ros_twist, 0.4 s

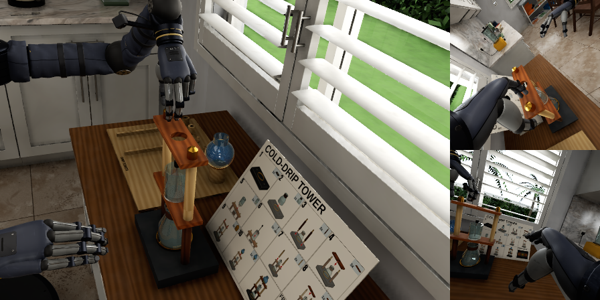R 579 -166 1040, 30 61 -73, 77 30 57, 96, tips 15 -12 123, 21 106 124, 4 106 125, -13 107 122, -28 104 102. L 576 209 1125, 1 -1 -100, -64 77 -2, 58, tips 15 -11 125, 24 -84 126, 6 -84 126, -10 -40 66, -22 -39 60. Base. Camera 916 -548 1562, -21 81 -55, 94 31 10

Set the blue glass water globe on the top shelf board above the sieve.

right_twist: {linear: {x: 0.000, y: 0.000, z: 0.000}, angular: {x: 0.00, y: 0.00, z: 0.00}}
right_gripper: {position: 0.096}
right_thumb: {thumb_x: 0.000, thumb_y: 0.000, thumb_z: 0.000}
right_index: {index_x: 0.000, index_y: 0.000, index_z: 0.000}
right_middle: {middle_x: 0.000, middle_y: 0.000, middle_z: 0.000}
right_ring: {ring_x: 0.000, ring_y: 0.000, ring_z: 0.000}
right_little: {little_x: 0.000, little_y: 0.000, little_z: 0.000}
left_twist: {linear: {x: 0.035, y: 0.143, z: -0.006}, angular: {x: 0.00, y: 0.01, z: 0.12}}
left_gripper: {position: 0.071}
left_thumb: {thumb_x: 0.000, thumb_y: 0.000, thumb_z: 0.000}
left_index: {index_x: 0.000, index_y: 0.000, index_z: 0.000}
left_middle: {middle_x: 0.000, middle_y: 0.000, middle_z: 0.000}
left_ring: {ring_x: 0.000, ring_y: 0.000, ring_z: 0.000}
left_little: {little_x: 0.000, little_y: 0.000, little_z: 0.000}
cmd_vel: {linear: {x: 0.000, y: 0.000}, angular: {z: 0.000}}
